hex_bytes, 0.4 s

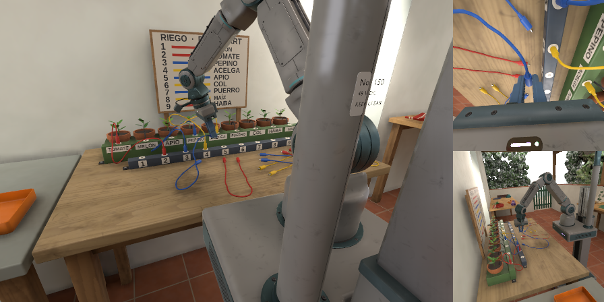R -51 247 819, 30 94 13, -40 0 92, 13. Base. Camera 367, 0 36 93, 100 -1 0

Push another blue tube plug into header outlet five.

76988F81F996983DCEFFF800800800
